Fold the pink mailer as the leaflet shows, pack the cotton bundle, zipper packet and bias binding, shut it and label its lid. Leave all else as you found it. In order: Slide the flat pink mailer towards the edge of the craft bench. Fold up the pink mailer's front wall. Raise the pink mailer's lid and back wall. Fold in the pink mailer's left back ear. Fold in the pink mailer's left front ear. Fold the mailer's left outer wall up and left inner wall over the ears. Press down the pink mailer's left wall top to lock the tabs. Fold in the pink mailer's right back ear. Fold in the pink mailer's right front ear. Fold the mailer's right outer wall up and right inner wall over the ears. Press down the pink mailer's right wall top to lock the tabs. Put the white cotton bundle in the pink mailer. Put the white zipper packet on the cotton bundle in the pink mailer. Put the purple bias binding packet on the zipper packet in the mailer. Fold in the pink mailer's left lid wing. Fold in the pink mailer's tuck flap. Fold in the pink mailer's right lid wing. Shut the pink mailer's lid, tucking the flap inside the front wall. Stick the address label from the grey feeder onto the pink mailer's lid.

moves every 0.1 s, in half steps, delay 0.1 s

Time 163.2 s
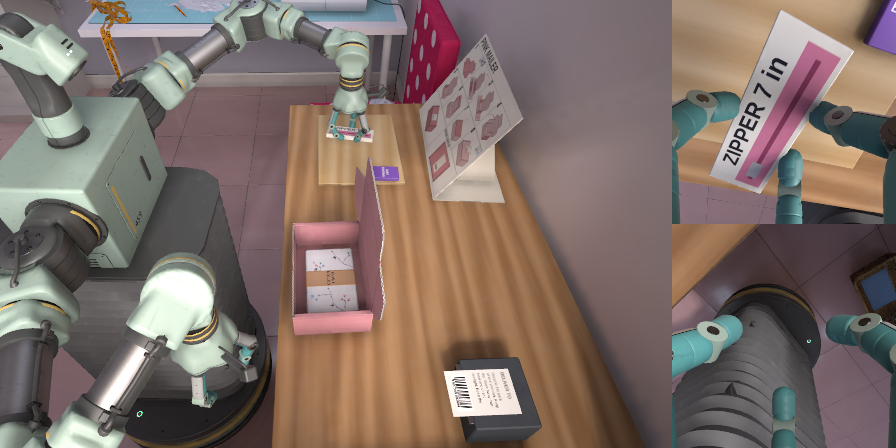C548 R455665321500600500409500459064t500460647i534520647m465520646e418627265 L511675491501600501570500428045t500527645i534479647m477492644e449609524

L451466391499536502500
L450468389499536502500
L448470391500536500500m510498497e524470460
L450472389500536500500e526468454
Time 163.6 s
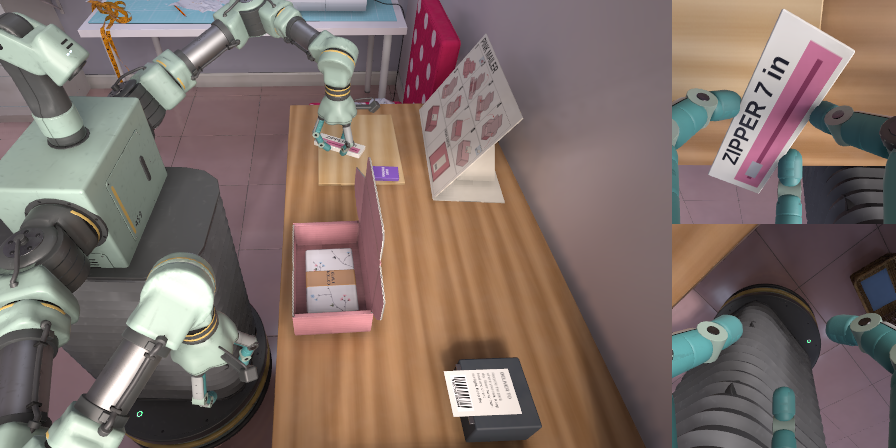C548 R455665321500600500409500459064t500460647i534520647m465520646e418627265 L503669471500600501551500414045t500527645i535480647m477492644e451604520

L452474389499536502500
L454476388499536502500
L456478387499536502500t500493497i481515493m510497497
L458480386499536502500
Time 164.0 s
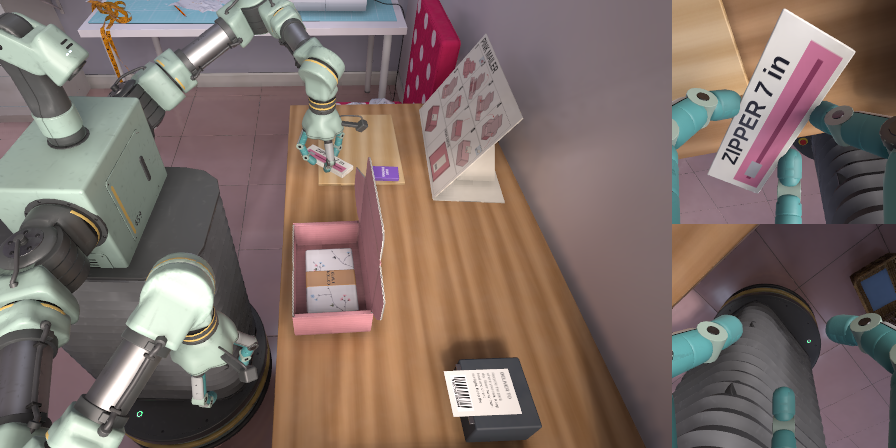C548 R455666321500600500409500459064t500460647i534520647m465520646e418627265 L494664450500600501530501405045t500527645i535480647m478492643e456598510

L462484384497536500500
L466488382498538499500
L474494382500538500500
L483498381500538500500
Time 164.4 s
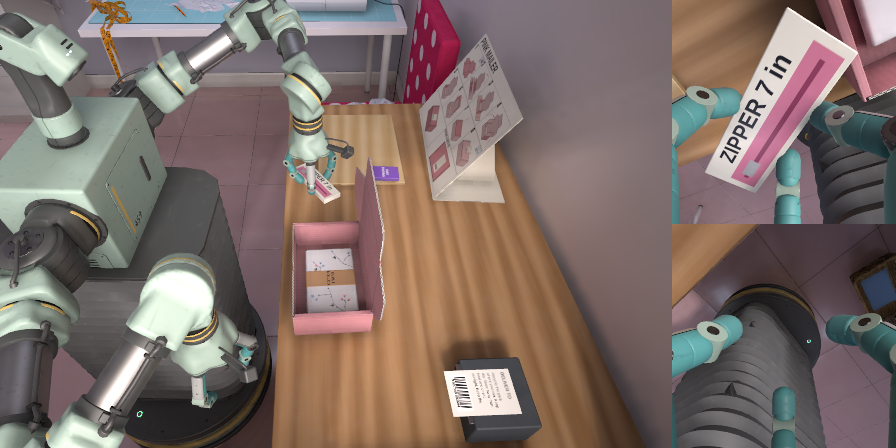C548 R455666321500600500409500459064t500460647i534520647m465520646e418627265 L488662428500600501506501400045t500527644i536481647m479491643e463594496

L491504380499540502500
L501510381497540500500
L513516383497540500500i479514493m508498498
L523522386498540499500
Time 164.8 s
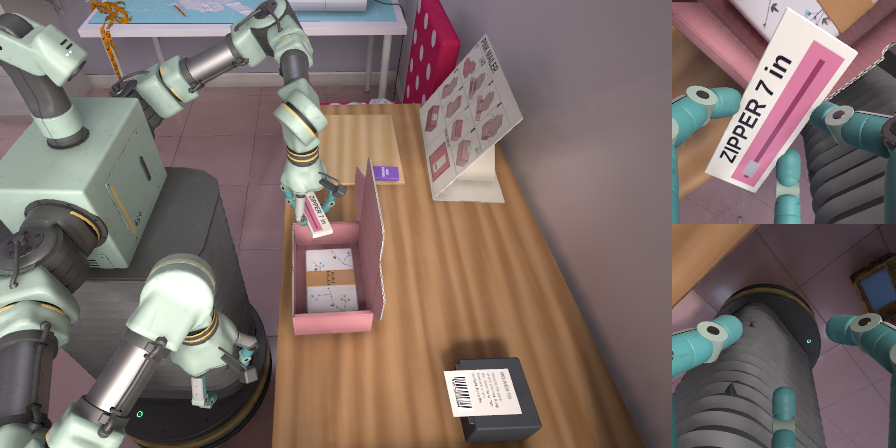C548 R455666321500600500409500459064t500460647i534520647m465520646e418627265 L487663405500600501481501402045t500527644i536481647m479491643e470594475

L535526391498538499500
L540530400498536499500
L529520435498524499500
L513508472
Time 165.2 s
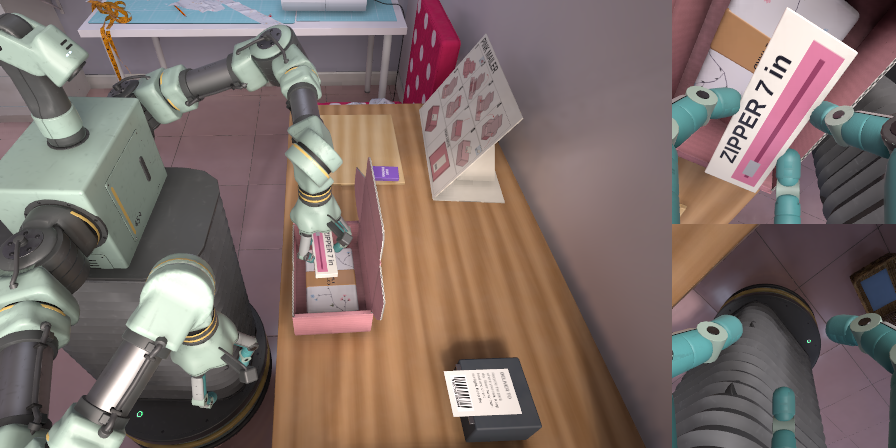C548 R455666321500600500409500459064t500460647i534520647m465520646e419627265 L494669385499600501458500409045t500527644i536481647m478491643e473599454

hold
hold
hold
hold
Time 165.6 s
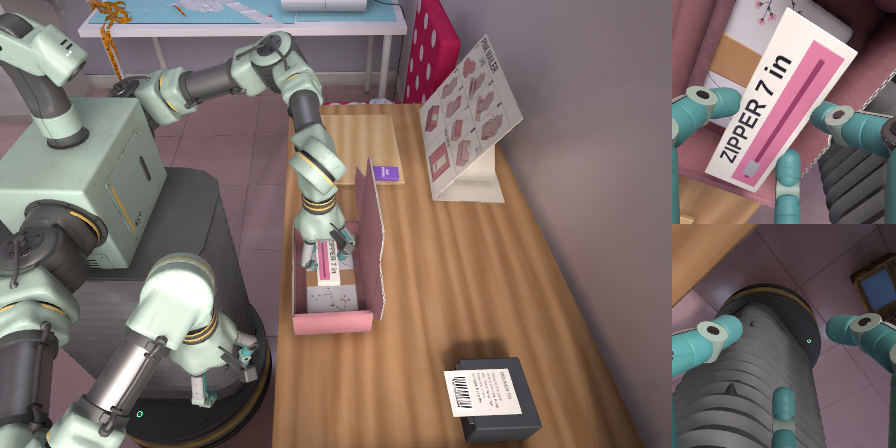C548 R455665321500600500409500459064t500460647i534520647m465520646e419627265 L495669383500600500456500410045t500527644i536481647m478491643e474600450

hold
hold
L499498504
hold
hold
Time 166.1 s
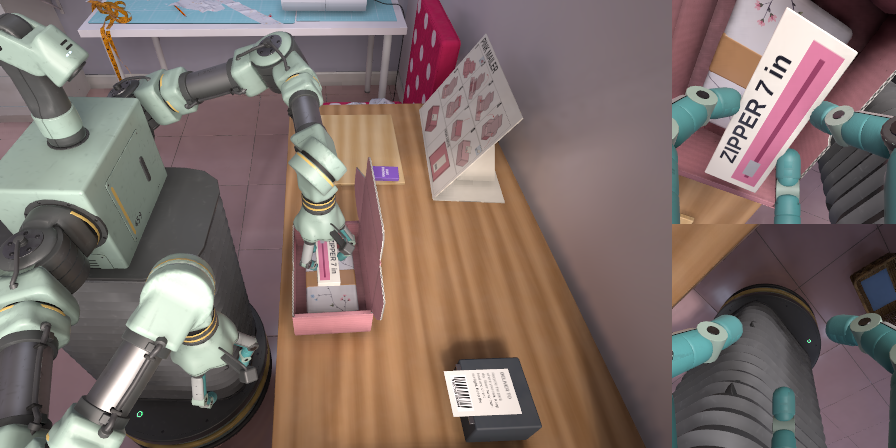C548 R455666321500600500409500459064t500460647i534520647m465520646e419627265 L495669383500600500456500410045t500527644i536481647m478491643e474600450

hold
L506516502
L513534503
L513554503
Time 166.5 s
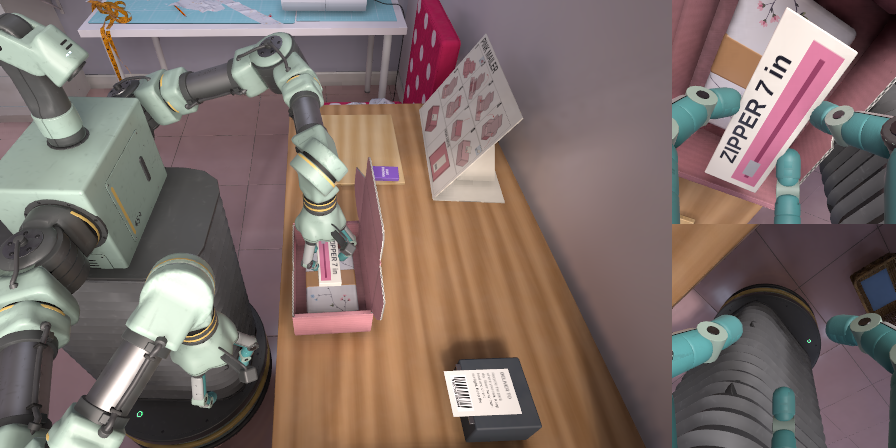C548 R455665321500600500409500459064t500460647i534520647m465520646e419627265 L496671383500600500456500410045t500527644i536481647m478491643e474601450

L506560502
L499562502
L497558503
L497546503i479515493m508497499
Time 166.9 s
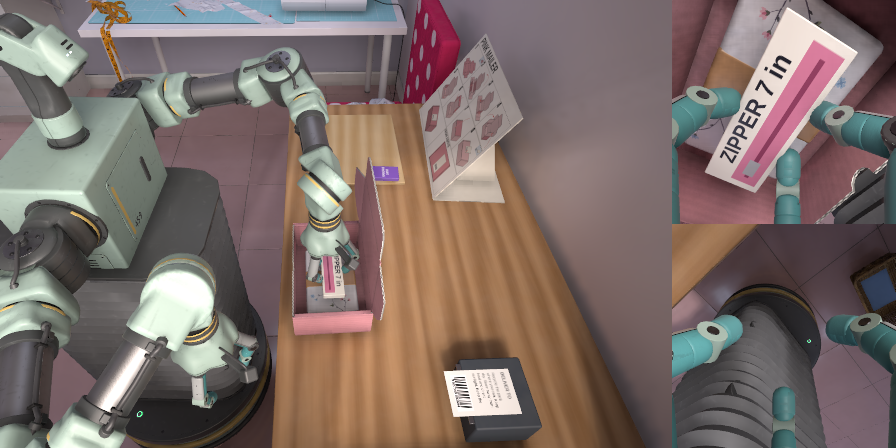C548 R455666321500600500409500459064t500460647i534520647m465520646e419627265 L497683384500600500456500410045t500527644i536481647m478491643e476608450

L497534503
hold
hold
hold
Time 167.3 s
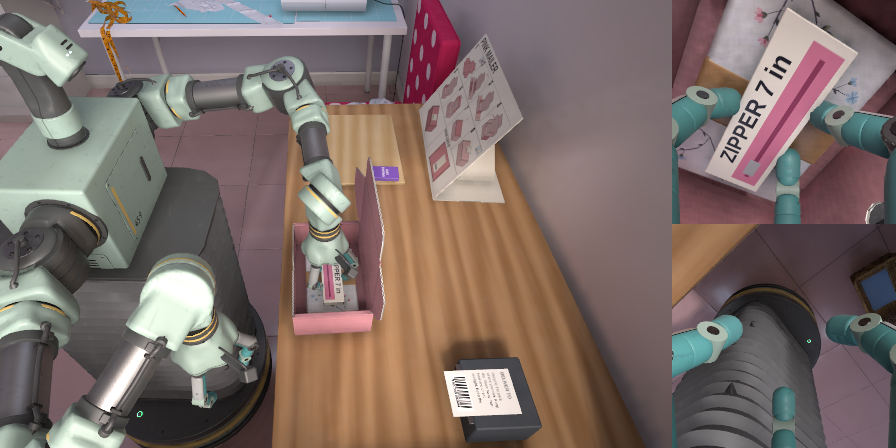C548 R455666321500600500409500459064t500460647i534520647m465520646e419627265 L497688384500600500456500410045t500527644i536481647m478491644e477612449

Lt500496499i489508497m504499499
Lt500501500i499500500m500500501
Lt500502500i501499500m499499500
L499500502t500503500i502499500m498498500
Lt500503500i503499500m497497500
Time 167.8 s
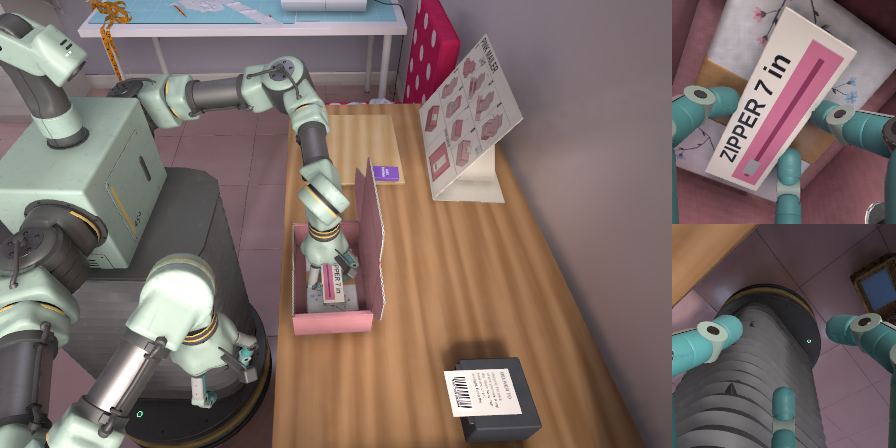C548 R455666321500600500409500459064t500460647i534520647m465520646e419627265 L497688384500600500456500410048t500529645i538480647m477492644e477612449

Lt500510501i506496500m488491501
Lt500516502i509494500m482486502
Li510493500m485488502
Lt500507501i509493500m492493501
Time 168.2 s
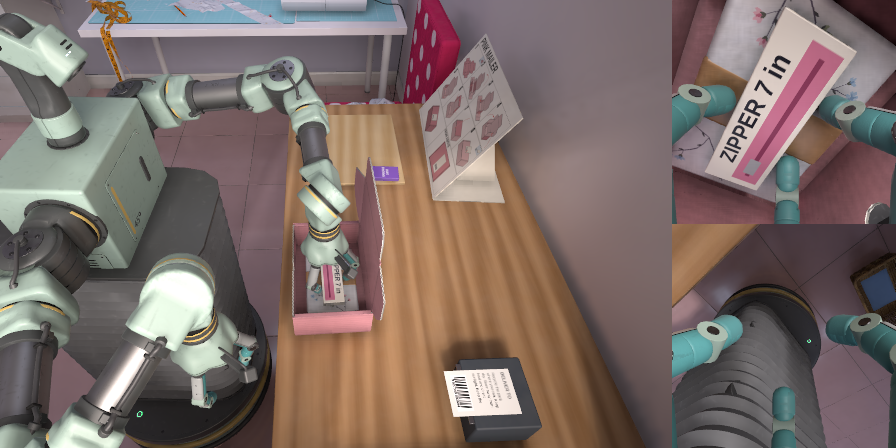C548 R455666321500600500409500459064t500460647i534520647m465520646e419627265 L497688384500600500456500410059t500535645i540479647m471487645e477612449

hold
hold
Lm499498501
Li500499500
Li499500500
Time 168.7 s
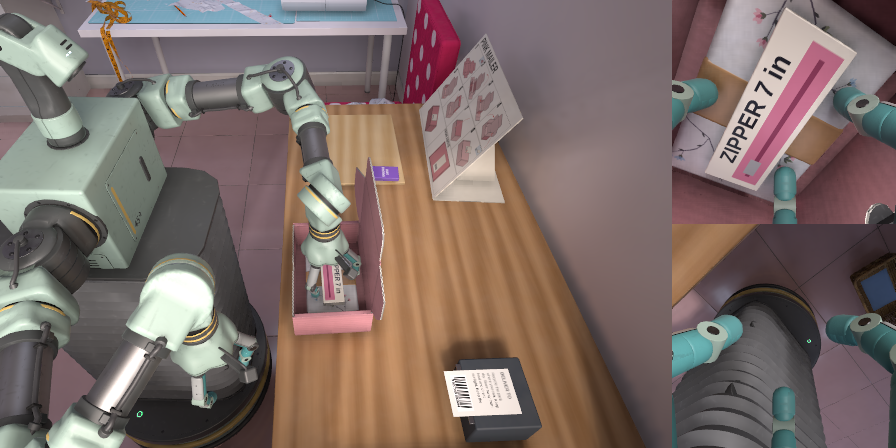C548 R455666321500600500409500459064t500460647i534520647m465520646e419627265 L497688384500600500456500410082t500545647i549471647m461478647e477612449

Li497501500
L497500503i495504500m499497500
L497488503t500505500i498502500m494495500
L497470503m493494500
L496442502t500504500m495497500
L496420502i498501500m499500500
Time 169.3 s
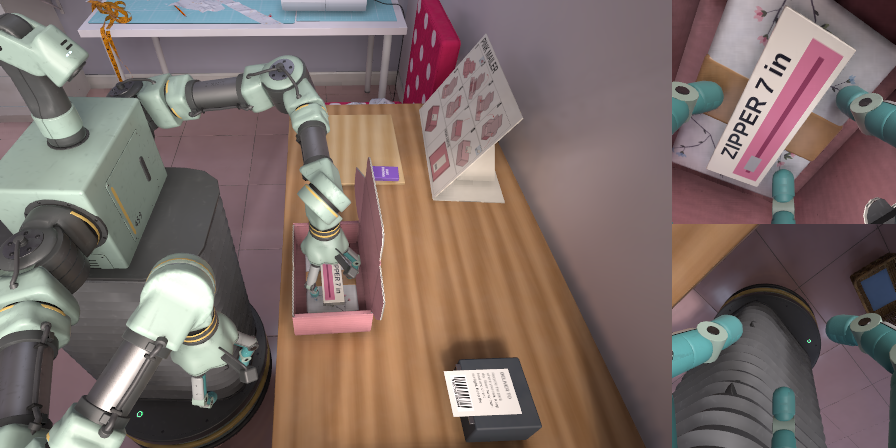C548 R455666321500600500409500459064t500460647i534520647m465520646e419627265 L497687384500600500456500410085t500548647i546474647m457475647e477611449

L487410512500496500500i497502500
L474414533500490500500m501502500
L461426559500484500500i498501500m501501500
L454438582500476500500
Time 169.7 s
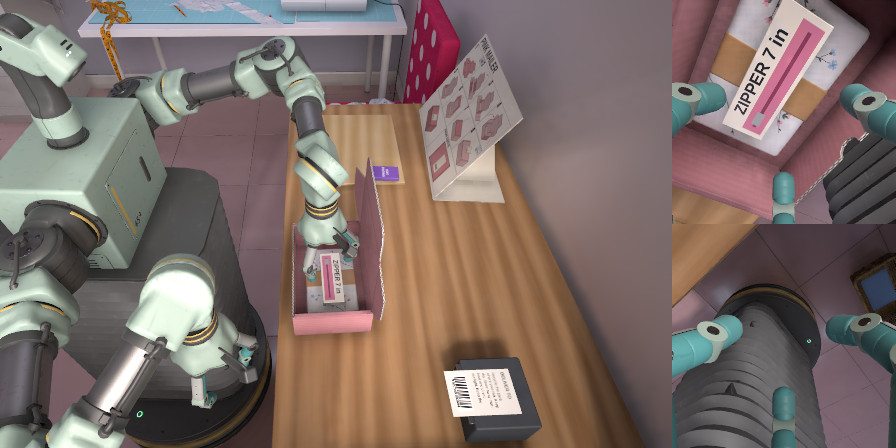C548 R455666321500600500409500459064t500460647i534520647m465520646e419627265 L495672386500600500458500409085t500550647i544475647m456474647e474601453

L457450597500472500500
L466460608500470500500
L480472614500472500500
L492482619502472501500
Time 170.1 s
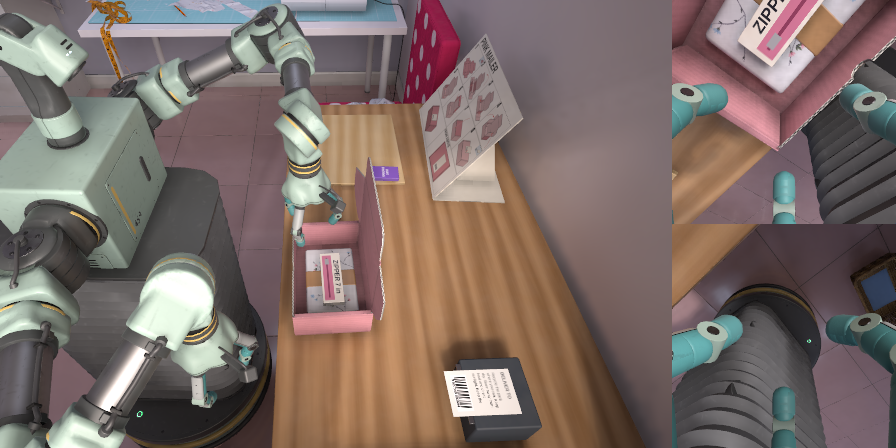C548 R455665321500600500409500459064t500460647i534520647m465520646e419627265 L488662402501600500474500404084t500550647i543475647m456475647e471594470

L506492620502472501500
L517498619502470501500
L528504618500472500500
L537510615500472500500
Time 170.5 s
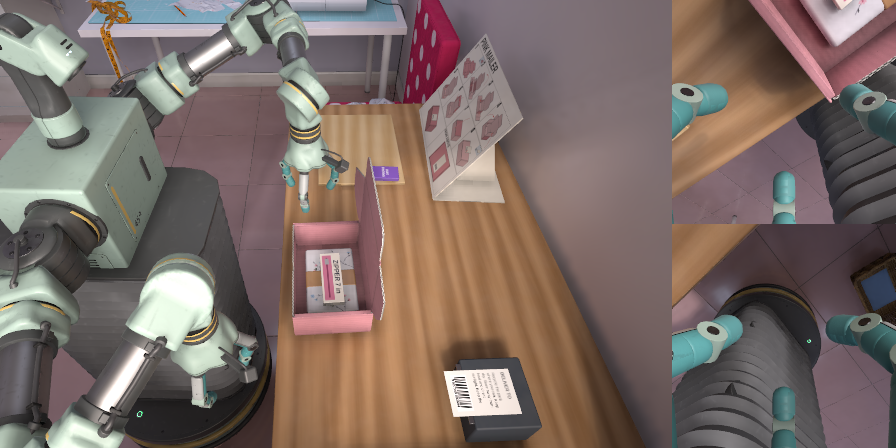C548 R455666321500600500409500459064t500460647i534520647m465520646e418627265 L488660424501600500492500400084t500550647i543475647m456475647e465593490

L546516610500474500500
L556520605502474501500
L562524600502474501500
L569528595500474500500
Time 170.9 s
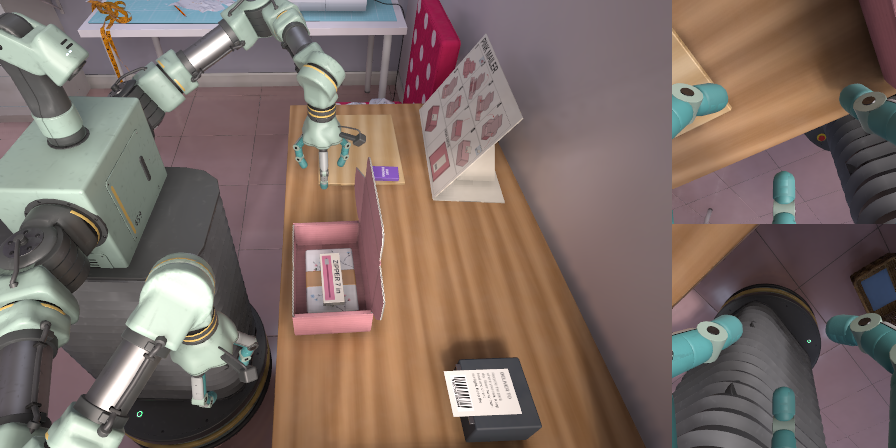C548 R455665321500600500409500459064t500460647i534520647m465520646e418627265 L497663444500600500509500400084t500550647i543475647m456475647e460597504

L575530587501474498500
L582530580501474498500
L588532569501472498500
L595534562501472498500
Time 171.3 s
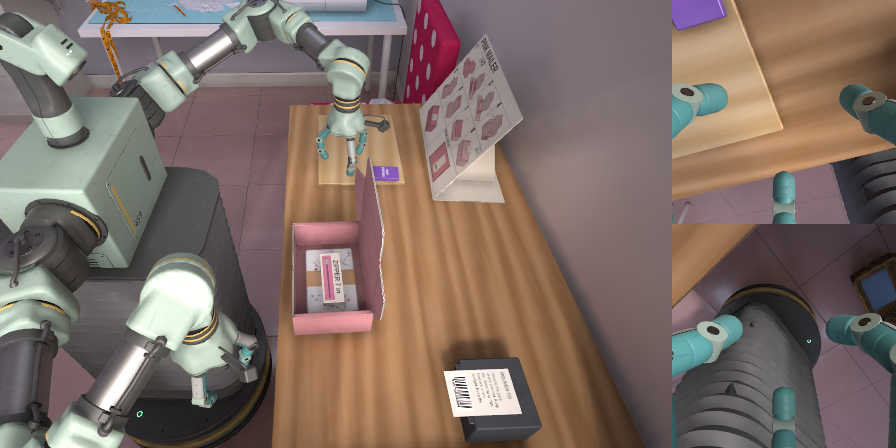C548 R455665321500600500409500459064t500460647i534520647m465520646e418627265 L511669461500600500526500403084t500550647i543475647m456475647e459602509

L601536551501474498500
L604534541501474498500
L585526527500480497500
L547514513500488497500
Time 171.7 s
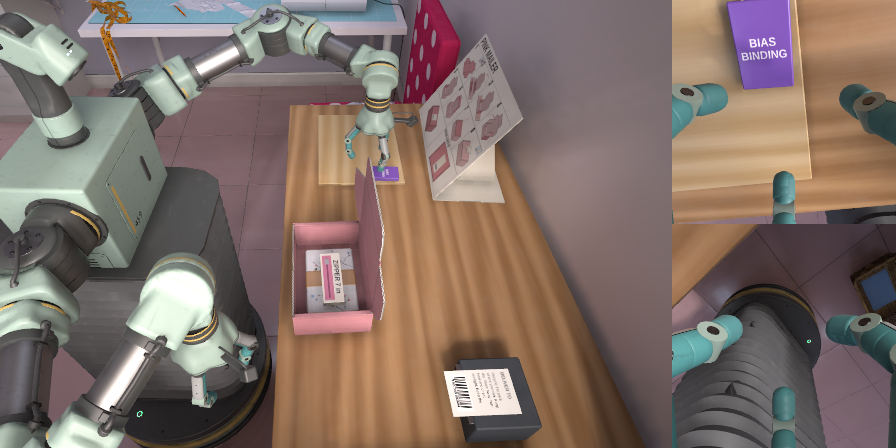C548 R455665321500600500409500459064t500460647i534520647m465520646e418627265 L529676471499600500543501410084t500550647i543475647m456475647e466609502

L515502504
hold
hold
hold
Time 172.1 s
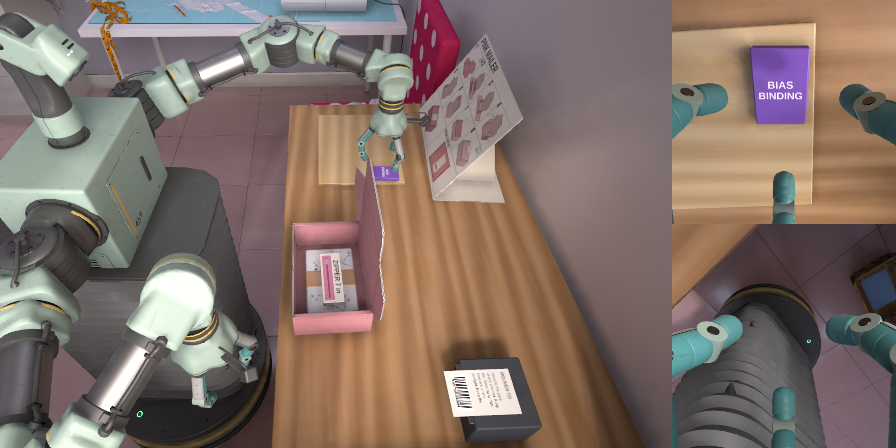C548 R455665321500600500409500459064t500460647i534520647m465520646e418627265 L535678473500600500547500412084t500550647i543475647m456475647e469612497

L499524504
L500548506
L499560507
L499552504500498500500
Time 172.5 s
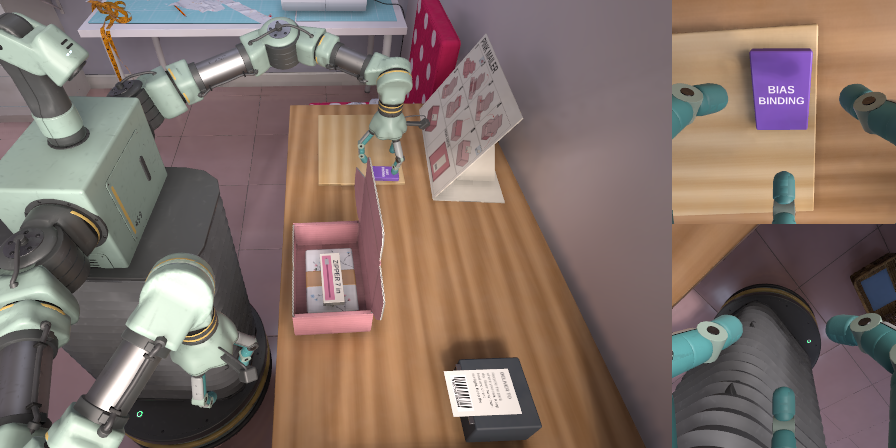C548 R455666321500600500409500459064t500460647i534520647m465520646e418627265 L536682473500600500547500412084t500550647i543475647m456475647e469614498

L497540503
L497528500
L497516500
hold
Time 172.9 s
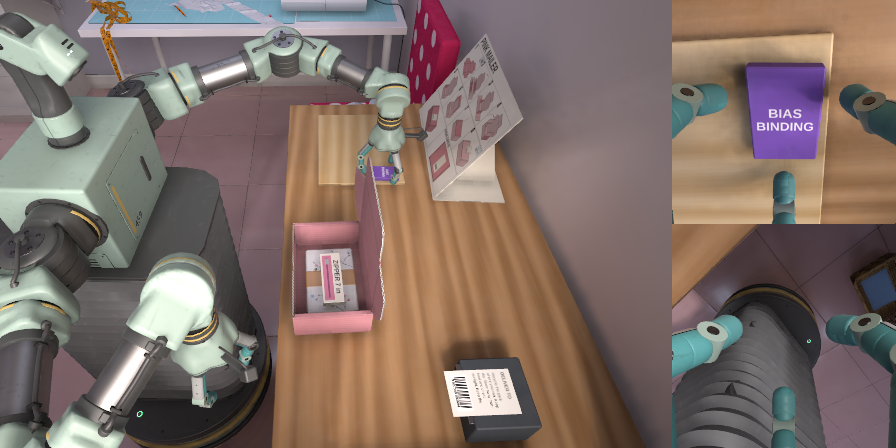C548 R455666321500600500409500459064t500460647i534520647m465520646e418627265 L536691474500600500548500412084t500550647i543475647m456475647e470619498

hold
hold
L494496500t500496500i496502500m504502500
L493496499498502499500t500488500i490506500m510506500
Lt500488500i490506500m510506500
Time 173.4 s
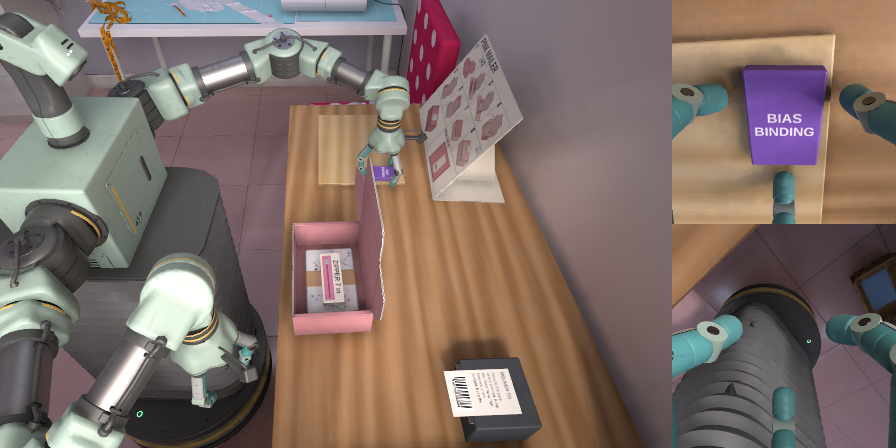C548 R455665321500600500409500459064t500460647i534520647m465520646e418627265 L536692474500600500548500412084t500550647i543475647m456475647e470619498

Lt500488500i490506500m510506500
Lt500488500i490506500m511506500
Lt500488500i489506500m511506500
Lt500499500i499501500m505503500
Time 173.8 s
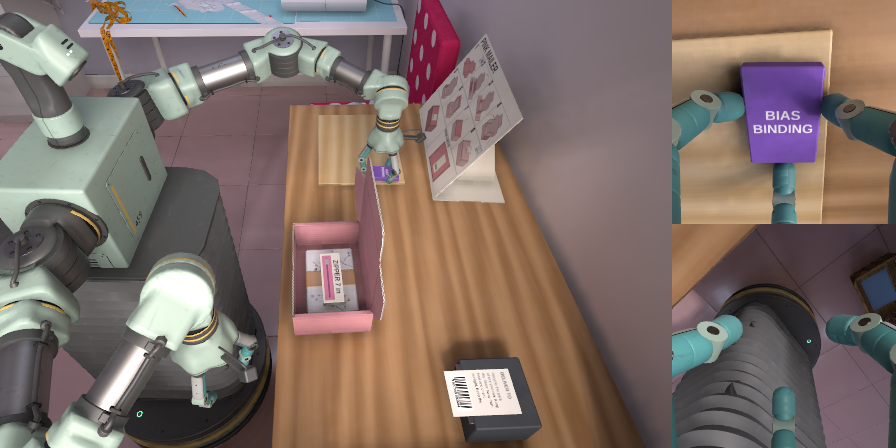C548 R455665321500600500409500459064t500460647i534520647m465520646e418627265 L535691474501600500547500412057t500535647i532481647m468482647e470619499

L496496502t500495497i493505497m506504497
L497480503t500489495i486509494m513508494
L496460502t500485494i481512492m516509493
L484440500500504500500m513507495
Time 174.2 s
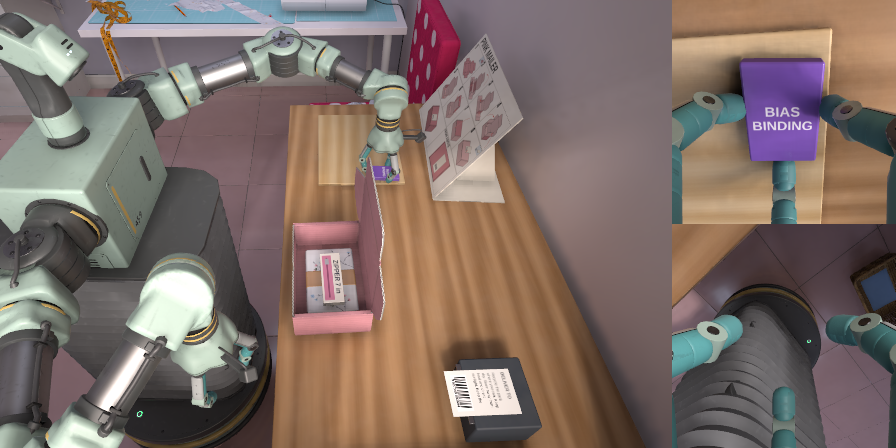C548 R455666321500600500409500459064t500460647i534520647m465520646e418627265 L535691474500600500547500412052t500534647i530481647m472484646e470619499

L464436496500512500500t500486496i485514494m509505497
L433438493500524500500
L405446485500536500500i487515495
L391452474499542502500
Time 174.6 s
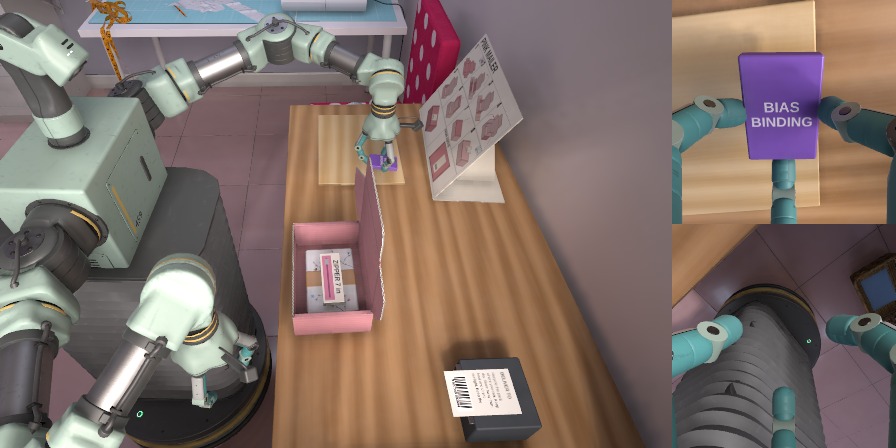C548 R455666321500600500409500459064t500460647i534520647m465520646e418627265 L530680473501600500541500409048t500533646i528480646m475485645e466611504

L391454458499544502500i487516494
L398456440500546503500
L406456428502546501500i487516494m507505498
L415458415502544501500e496460481
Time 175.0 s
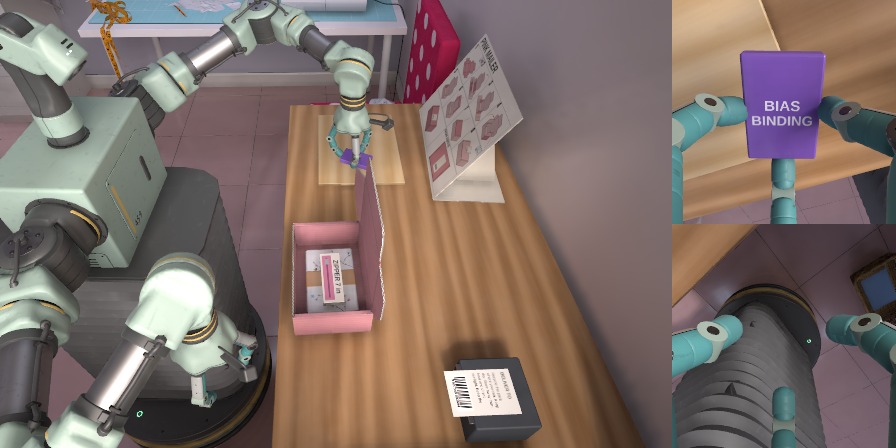C548 R455665321500600500409500459064t500460647i534520647m465520646e418627265 L511671466501600500514500401048t500533646i529482646m476485645e457604512

L423460409499544502500
L433464399499544502500
L440470394499544502500
L451474388500544500500i487516494m505505498
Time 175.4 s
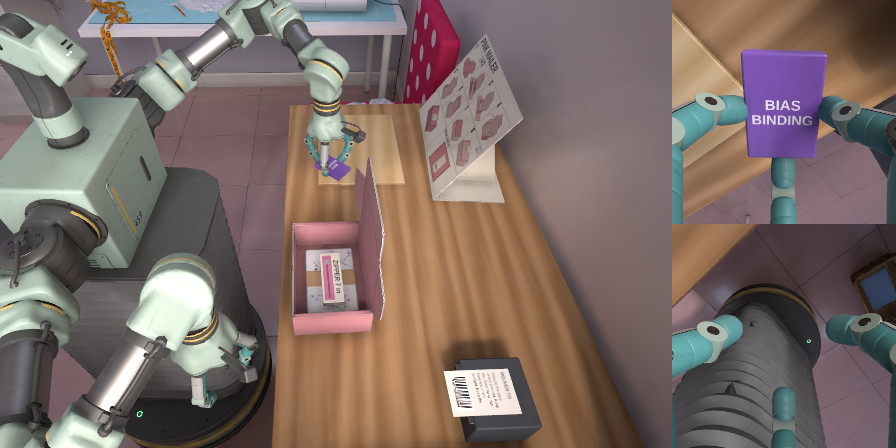C548 R455666321500600500409500459064t500460647i534520647m465520646e418627265 L498665451501600500489500401048t500534646i530482646m476486645e457597508

L459478384499542502500
L470484380499542502500
L479490380499544502500
L491498377498544499500
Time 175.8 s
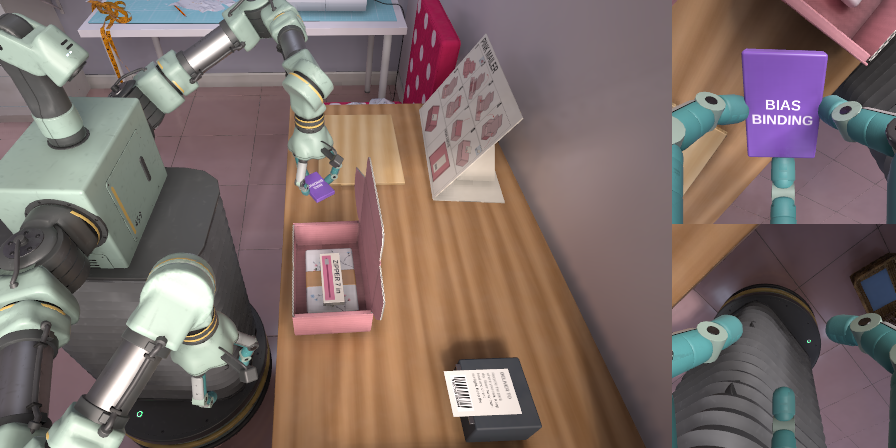C548 R455666321500600500409500459064t500460647i534520647m465520646e418627265 L489661427500600500459500409048t500534646i530483646m476486645e464593493

L501506378498544499500i488516493m504504498
L513516383498544499500
L525526387500546500500m503504499
L538536393500546500500
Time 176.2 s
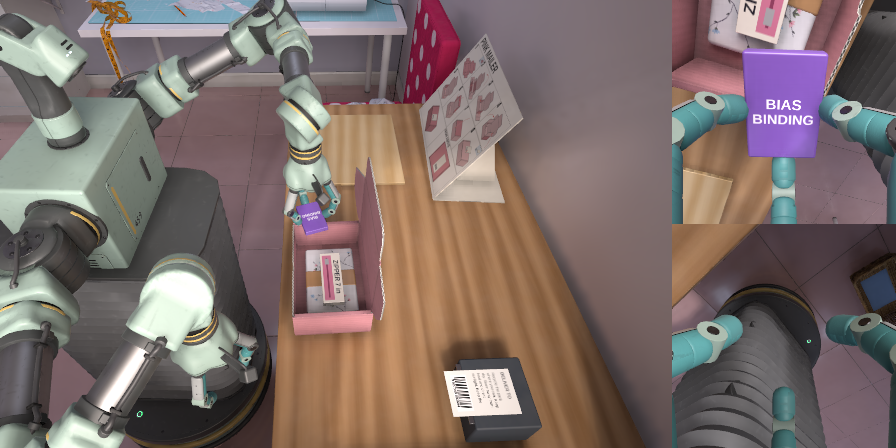C548 R455666321500600500409500459064t500460647i534520647m465520646e419627265 L489662404500600500435500424048t500534647i530483646m476486645e470593472

L543540403498542499500
L532528438498528499500
hold
L501500498
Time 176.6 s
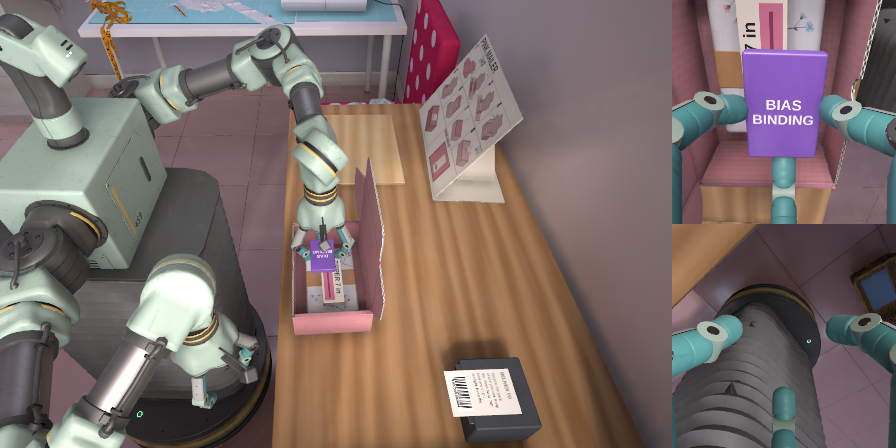C548 R455666321500600500409500459064t500460647i534520647m465520646e419627265 L496669386500600501417500444049t500534647i530483646m476486645e473599452

hold
Lt501485495i487516494m502504499
L500498503
L512508508
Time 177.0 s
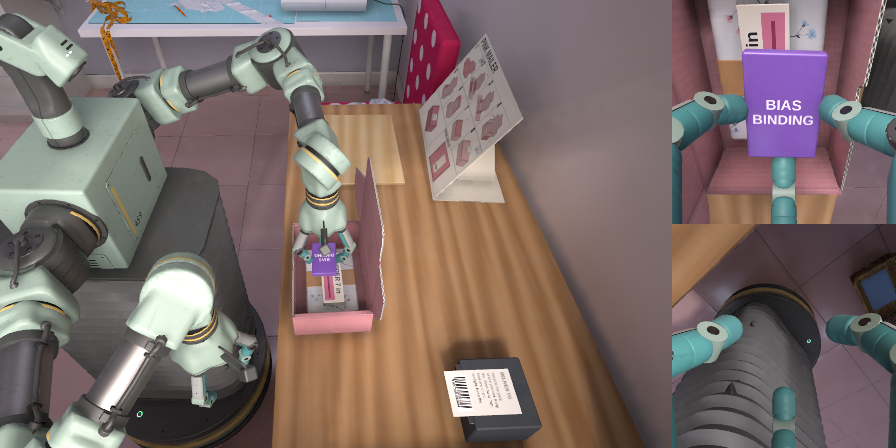C548 R455665321500600500409500459064t500460647i534520647m465520646e419627265 L496669386500600500417500445049t500534647i530483646m476486645e473599452

L521522512
L519540511
L511552509
L502556504
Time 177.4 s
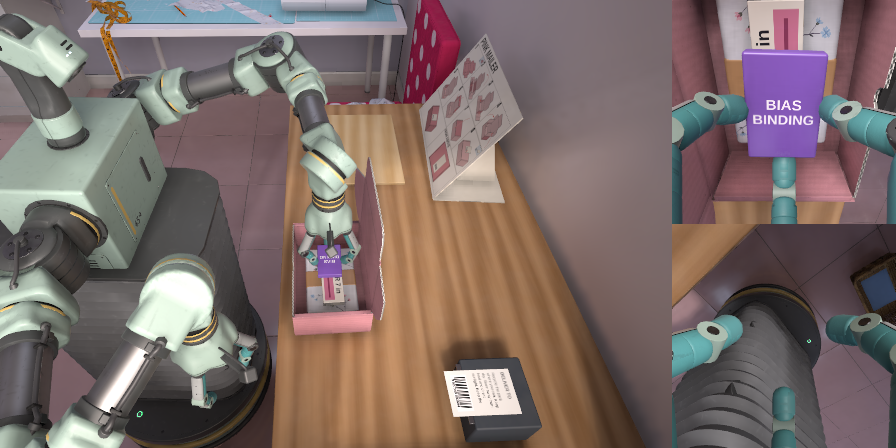C548 R455666321500600500409500459064t500460647i534520647m465520646e419627265 L499672387500600500417500444049t500534647i530483646m476486645e475602452

L497552503
L496540502
L497530503
L499514502
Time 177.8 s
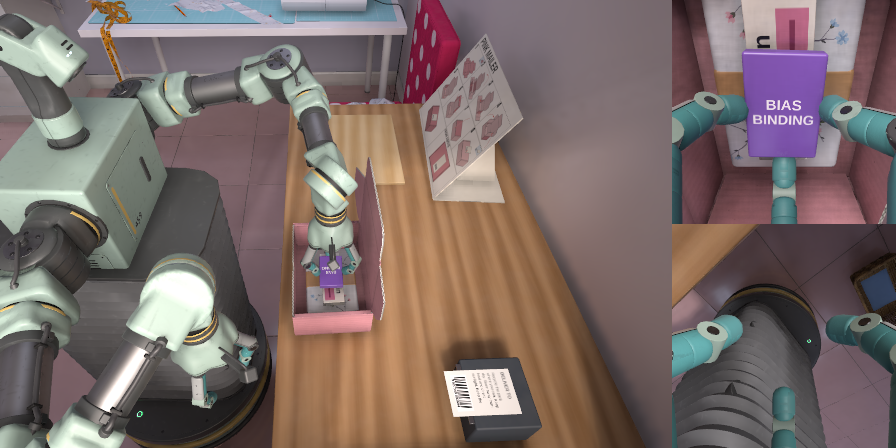C548 R455666321500600500409500459064t500460647i534520647m465520646e419627265 L500683387500600500417500445049t500534647i530483646m476486645e477608452

L499506502
hold
hold
hold
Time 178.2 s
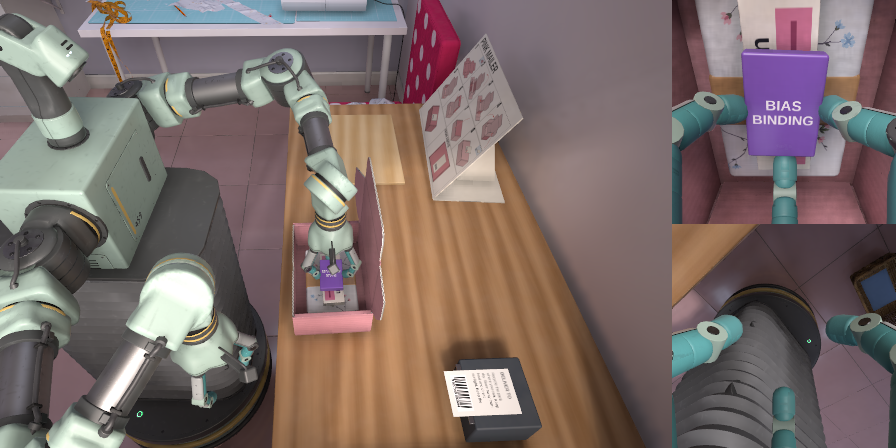C548 R455666321500600500409500459064t500460647i534520647m465520646e419627265 L500685387500600500417500445049t500534646i530483646m475487645e477610452

Lt500492498i493508498m501502500
Lt500499500i499500500m501500500
Lt500502500i501499500m499499500
Lt500503500i502499500m498499500
Lt500504500i503499500m496498500
Lt500507500i507497500m490494500
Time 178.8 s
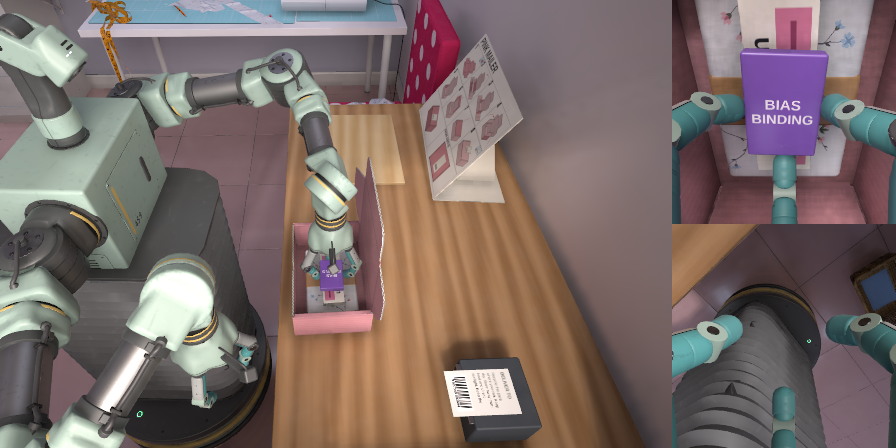C548 R455666321500600500409500459064t500460647i534520647m465520646e419627265 L500685387500600500417500445053t500536647i532480646m474486646e477610452

Li507497500m490494500
Li504499500
Li501500500m496497501
hold
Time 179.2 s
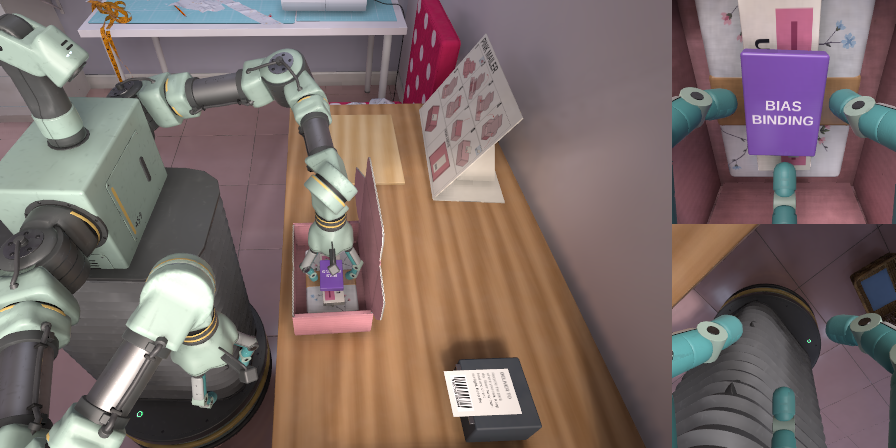C548 R455666321500600500409500459064t500460647i534520647m465520646e419627265 L500685387500600500417500444069t500543647i538478646m465480646e477610452

hold
hold
R514498520505474494500t500508500i493495500m507496500 L497476503t500497500i497502500m504502500
R532500540509446486500t500512500i489494500m510494500 L496452502t500487498i485509497m516509496
R543500555510428482500t500512500i489494500m510494500 L492426504t500496500i496502500m505503499
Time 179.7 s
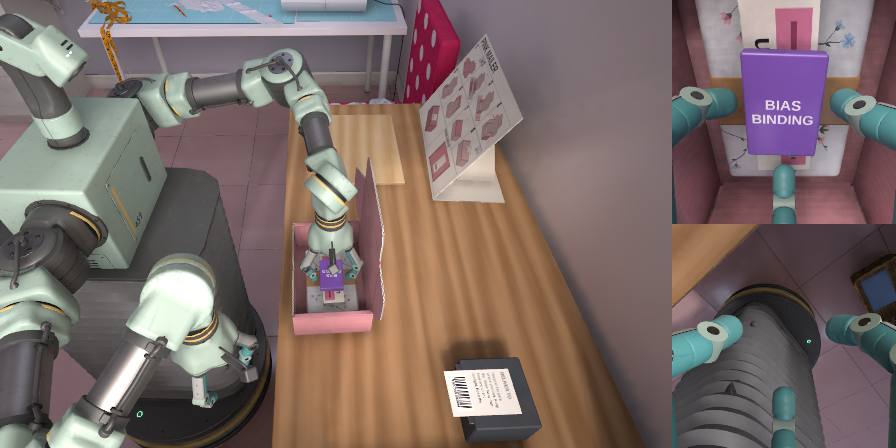C548 R456666322500600501410501456062t500461647i534520647m466520646e419627265 L500685387500600500417500445069t500543647i537479646m463479647e477609452

R542500559508424481500t500512500i489494500m510494500 L485418508497492500500t500487497i484509496m516509495
R538500561507424480500t500512500i489493500m510494500 L468422520492468501500t500505501i505497502m493496502
R534498562507424477500t500512500i489493500m510494500 L452434532484442500500
R530498564505426475500t500505500i495497500m510495500 L447446547480426502500
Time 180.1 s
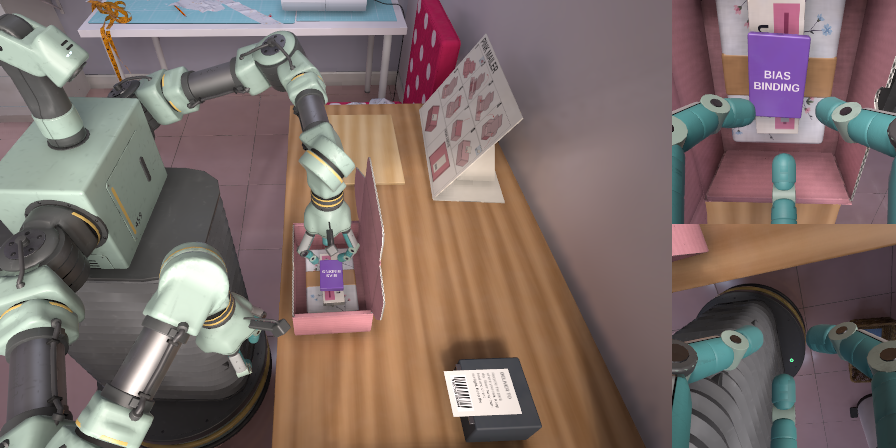C548 R464666332509599509442513420032t500477647i521512647m478512647e426628268 L498671388500600498421499439043t500532645i525485644m476486644e474601456

R528498566502428473500t500505500i495497499m505498500 L451454561478420505500
R527498567500428472500t500501499i498499499m501500499 L461460571477420509500i502499500m498499500
R527498567500428469500t500507497i491495496m506497496 L471466580477420512500
R528500566499428467500t500501500i499500500m501499500 L482470587478420513500
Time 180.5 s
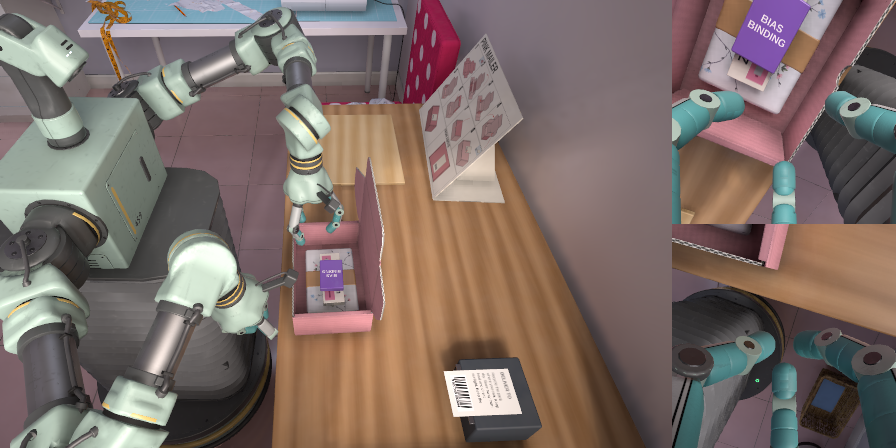C548 R470666344519597518487520403016t500485647i514508647m486508647e433628272 L489662398503599485459488410062t500539647i534481647m466480647e472598475

R527500564496430468500t500505498i493496497m507495497 L491474592477420515500
R528500563494430466500t500509495i488493492m513492493 L499476594476422519500
R530498564493430465500t500498501i502501501m499501501 L507480595476422522500
R534500562491432461500 L515484591477424525500
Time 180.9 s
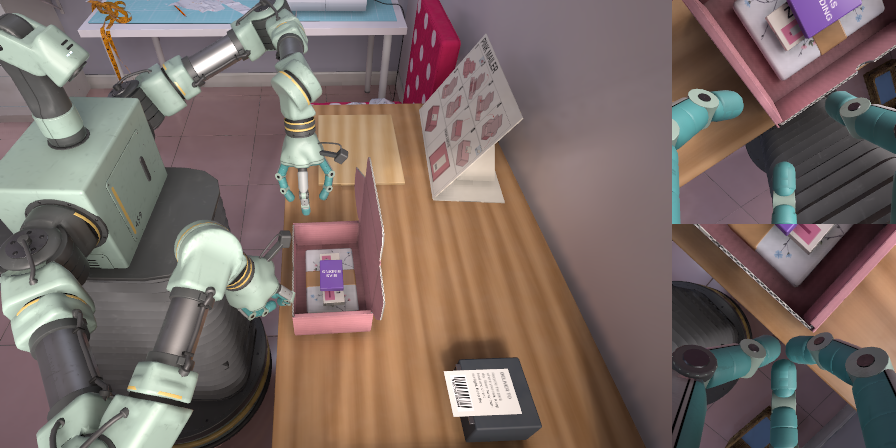C548 R476666357528592527536516408001t500490644i507504643m492504643e440630276 L487657414505596472509472405063t500540647i534480647m466480647e465601498

R536502559488434461500 L521486583475426526500
R540502555488436458500m497502502 L529488574474426528500
R543502552486436457500 L532490564475426529500e461532561
R545502549485436456500 L536492551476428532500e470528545
